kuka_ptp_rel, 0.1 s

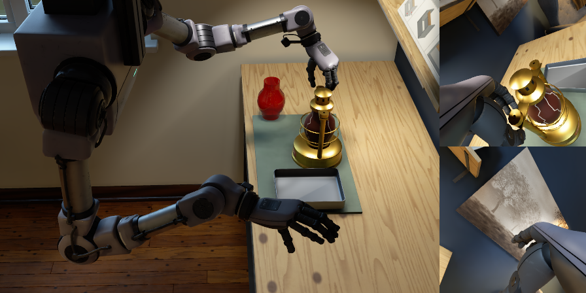R joints -11 2 130 156 42 -163, 505 -221 301, 65 -25 -72, 72 -12 69, 96, tips 15 -12 123, 26 105 124, 5 106 125, -16 106 122, -40 102 103. L joints 25 42 78 66 -79 -46, 542 496 229, 0 0 -100, -78 63 0, 34, tips 15 -22 124, 23 -72 125, 5 -71 125, -11 -40 66, -27 -38 60. Torso joints 571. Base. Camera 430 -1086 1230, -10 78 -62, 99 11 -2

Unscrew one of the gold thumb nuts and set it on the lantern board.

L: GRIP(32.2)
L: SET_thumb({thumb_x 0.1, thumb_y -1.7, thumb_z -0.5})
L: SET_index({index_x -0.1, index_y 0.9, index_z 0.0})
L: SET_middle({middle_x 0.0, middle_y 1.9, middle_z 0.0})
